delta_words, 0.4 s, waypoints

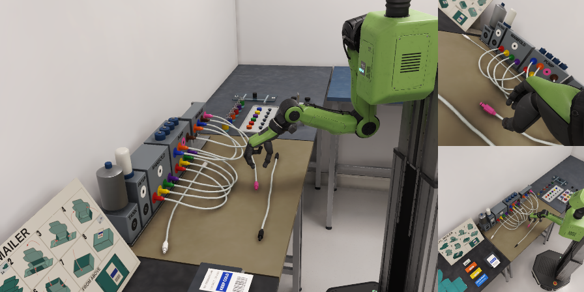R 95 789 1479, -6 100 -4, -100 -6 1, 27, tips 15 26 124, 24 67 125, 6 67 125, -10 41 66. Base. Camera 1720, -3 43 90, 100 6 0

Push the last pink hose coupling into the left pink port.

R left 12 down 37 near 25 tipnear 2 ccw 1 close 5t500502499i500499499m500498499r500500500 B500500500
